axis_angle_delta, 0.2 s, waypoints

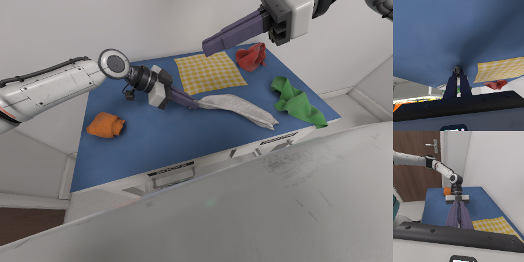R 427 -150 983, 31 84 -45, 94 -35 0, 8. L 461 -125 778, -8 -74 -67, 99 -11 0, 9. Base. Head -19 58. Camera 135 -22 1138, 50 -17 -85, -32 -95 0

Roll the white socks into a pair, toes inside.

right position: 0.0 0.0 0.0; rotation: 0.34 0.88 -0.32 0.2; gripper: 0.9
left position: 0.0 0.0 0.0; gripper: 0.8
base: 0.0 0.0 0.0
